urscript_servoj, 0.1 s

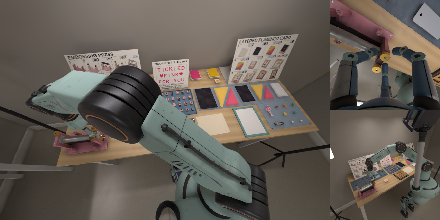R joints -61 45 71 -8 61 156, 284 539 134, -1 -1 -100, -2 -100 1, 40, tips 0 -28 147, 24 13 146, -25 15 146. Torso joints 267. Base. Camera 37 201 694, 47 -7 -88, -14 -99 0
servoj([-1.0638, 0.7820, 1.2407, -0.1396, 1.0621, 2.7192])
rq_move(183)
set_thumb([0.000, -0.028, 0.147])
set_index([0.024, 0.013, 0.146])
set_middle([-0.025, 0.015, 0.146])
set_torso([0.267])
set_base([0.000, 0.000, 0.0000])

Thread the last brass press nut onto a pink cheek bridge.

servoj([-1.0656, 0.7698, 1.2360, -0.1385, 1.0788, 2.7182])
set_middle([-0.024, 0.014, 0.146])
